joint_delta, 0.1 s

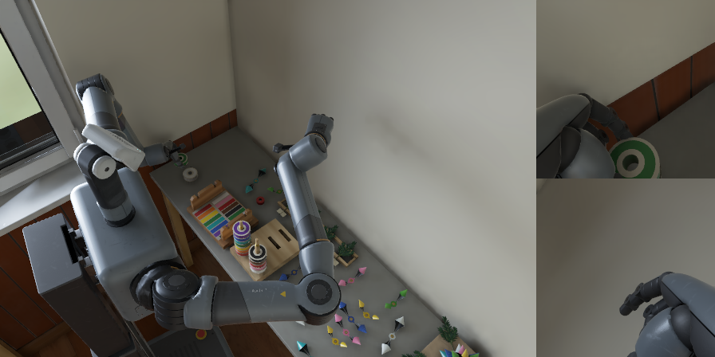R joints 77 49 -63 109 50 -45 46, 630 78 518, 33 29 -90, 65 62 44, 48, tips 17 2 124, 27 90 125, 6 44 75, -13 40 66. L joints 36 96 -114 102 -10 -42 -164, 332 589 72, 36 -3 -93, -8 -100 1, 34, tips 15 -10 124, 26 -78 125, 6 -44 67, -13 -41 59. Torso joints 794. Camera 67 -662 1479, 30 55 -78, 88 -48 -1

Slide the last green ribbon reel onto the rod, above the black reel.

R500499500499500500500499t500500500i500501500m500500500r500500500 L530518505613621400459485t503479498i498520496m500500497r500499499
